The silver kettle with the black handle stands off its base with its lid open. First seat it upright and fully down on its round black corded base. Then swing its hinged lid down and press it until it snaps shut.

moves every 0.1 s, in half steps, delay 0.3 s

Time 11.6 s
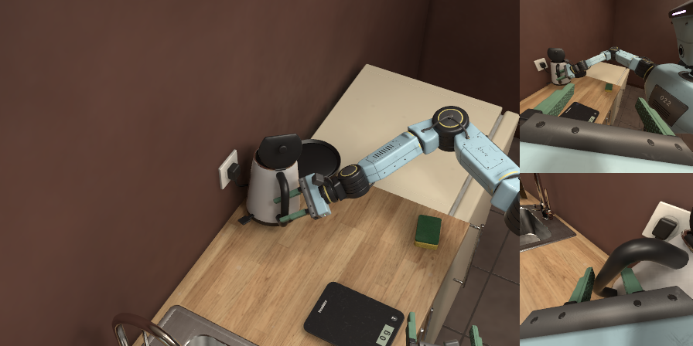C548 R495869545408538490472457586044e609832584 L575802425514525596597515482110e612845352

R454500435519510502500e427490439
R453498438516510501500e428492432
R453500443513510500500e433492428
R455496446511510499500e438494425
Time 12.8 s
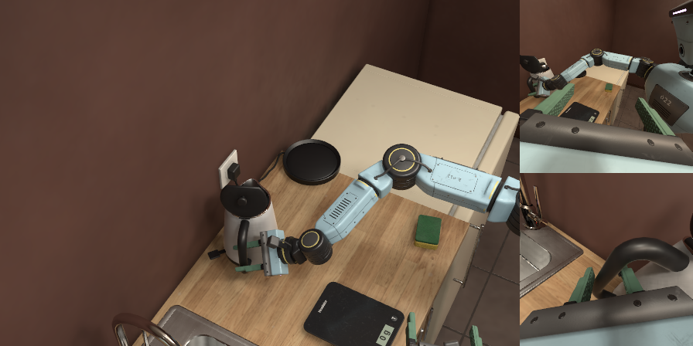C548 R469872512409538513491449585045e575829549 L575803424514525596597515482110e612845352

R504492498514500498500
R503492501
R503492501512500501500
hold
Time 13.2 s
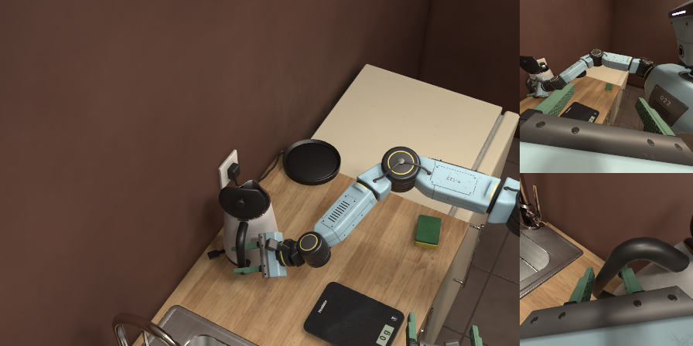C548 R468872511409538515491447584045e575829548 L575802424514525596597515482110e612845352

R504494500511500499500
hold
R504494500
R504496500
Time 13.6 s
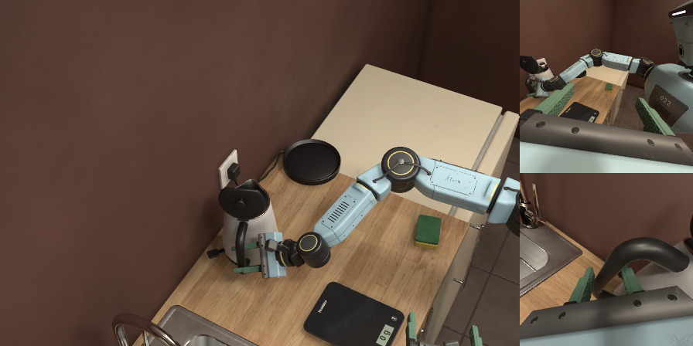C548 R468872511408537515492446584045e575829548 L575802425514525596597515482110e612845352

R504498498509500500500
R502500499506500499500
R502502499504500500500
R504504500
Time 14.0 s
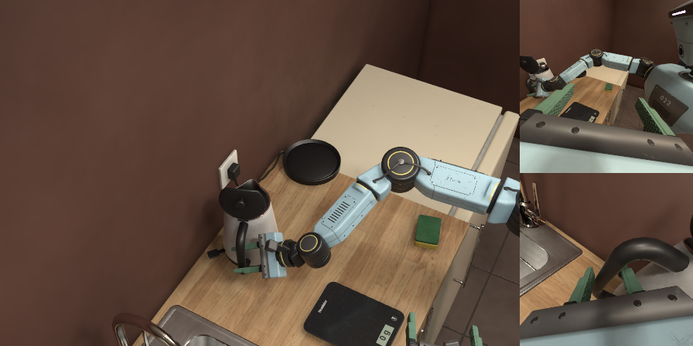C548 R468873511409537515492446584045e575829548 L575802425514525596597515482110e612845352

R504506500507500501500
R504506498
R504508498508500498500
R503506496508500498500
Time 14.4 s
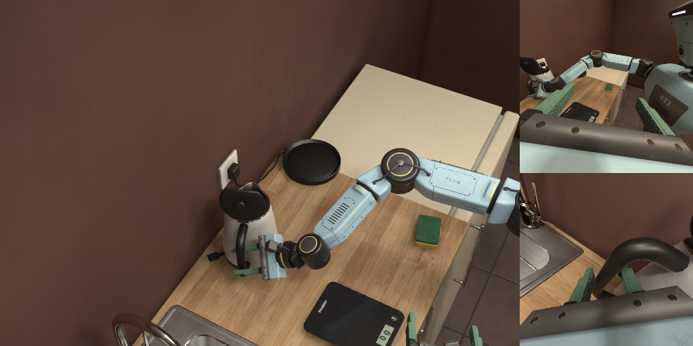C548 R468875511408537514492448585045e575831548 L575802425514525596597515482110e612845352

R503504496507500501500
R503502496507500501500
R503502496
R503500496504500500504
